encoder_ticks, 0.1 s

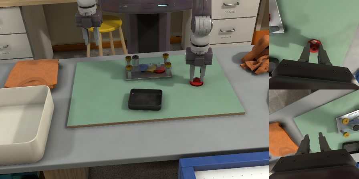R joints 6 8 35 111 1 26 -3, 366 -220 913, 0 1 -100, 8 100 1, 32. L joints 1 41 31 85 0 24 -4, 469 194 798, 0 0 -100, 6 100 0, 28. Torso joints 693. Base. Camera 1485 22 1493, -80 -6 -59, -4 100 -5
2118,2140,2450,3305,2060,2346,2019,32,2057,2509,2398,3010,2050,2323,1997,28,693,0,0,2048

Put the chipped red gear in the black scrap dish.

2118,2140,2450,3305,2060,2346,2019,32,2057,2511,2397,3008,2050,2325,1997,11,693,0,0,2048
